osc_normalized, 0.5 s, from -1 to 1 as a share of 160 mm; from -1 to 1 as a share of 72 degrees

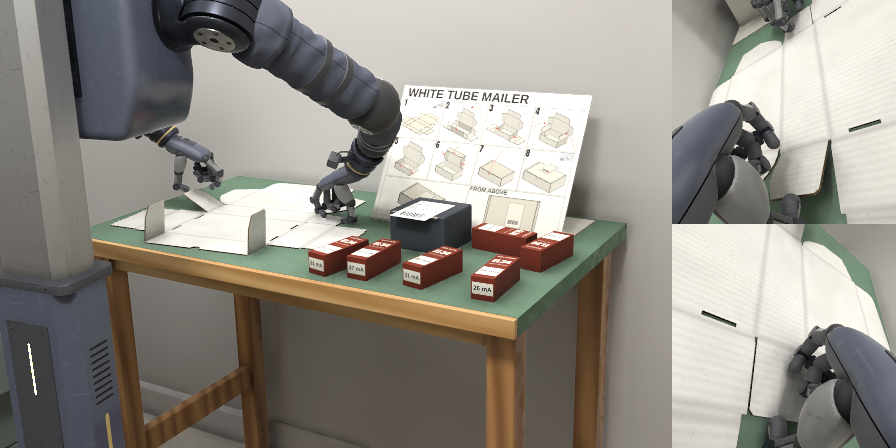R 607 -106 797, 2 4 -100, 30 95 5, 28, tips 15 17 107, 17 76 107, 6 44 74, -10 40 66, -21 39 59. L 604 231 837, 3 -9 -100, -32 94 -10, 30, tips 15 -15 107, 16 -77 108, 6 -44 75, -10 -40 66, -22 -39 60. Base. Camera -1080 -984 1355, 85 44 -28, 45 -89 -4

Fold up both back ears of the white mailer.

[0.000, 0.000, 0.000, 0.000, 0.000, 0.000, 0.43, 0.007, 0.001, -0.006, 0.000, 0.000, 0.000, 0.000, 0.000, 0.000, 0.000, 0.000, 0.000, 0.000, 0.000, 0.000, 0.020, -0.262, 0.129, -0.024, -0.014, 0.066, 0.50, 0.005, -0.008, -0.005, 0.000, 0.000, 0.000, 0.000, 0.000, 0.000, 0.000, 0.000, 0.000, 0.000, 0.000, 0.000, 0.000, 0.000, 0.001]
